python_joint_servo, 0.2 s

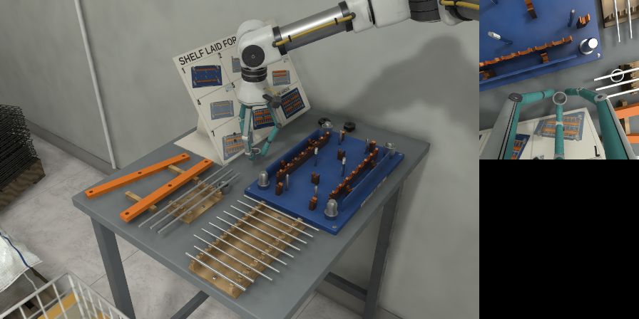R joints 49 87 -68 82 90 -70 -8, 396 -721 41, 0 0 -100, 100 5 0, 26, tips 0 -18 202, 18 10 202, -17 10 202. Torso joints 433. Base. Camera 468 233 640, -3 -84 -55, -100 5 -3
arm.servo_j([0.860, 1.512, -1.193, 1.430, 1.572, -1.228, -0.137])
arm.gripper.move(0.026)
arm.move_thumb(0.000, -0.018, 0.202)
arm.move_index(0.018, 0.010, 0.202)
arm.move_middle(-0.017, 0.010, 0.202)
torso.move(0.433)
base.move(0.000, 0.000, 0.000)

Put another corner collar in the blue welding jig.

arm.servo_j([0.872, 1.601, -1.170, 1.580, 1.581, -1.266, -0.021])
arm.gripper.move(0.011)
arm.move_thumb(0.000, -0.012, 0.200)
arm.move_index(0.011, 0.006, 0.201)
arm.move_middle(-0.011, 0.006, 0.200)
